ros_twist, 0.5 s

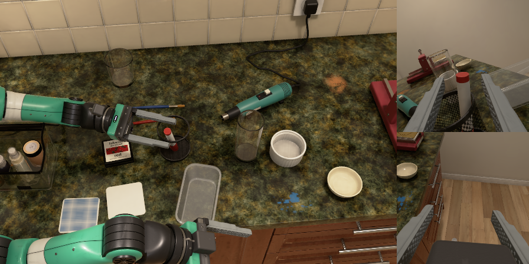R 535 -199 1111, 84 0 -54, 0 -100 0, 80. L 401 144 1032, 94 -34 0, -33 -91 -27, 50. Base. Camera 422 -465 1896, 5 57 -82, 100 -9 0

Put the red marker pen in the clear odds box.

right_twist: {linear: {x: 0.000, y: 0.000, z: 0.000}, angular: {x: 0.00, y: 0.00, z: 0.00}}
right_gripper: {position: 0.080}
left_twist: {linear: {x: 0.002, y: -0.001, z: 0.000}, angular: {x: 0.01, y: 0.00, z: 0.00}}
left_gripper: {position: 0.050}
cmd_vel: {linear: {x: 0.000, y: 0.000}, angular: {z: 0.000}}
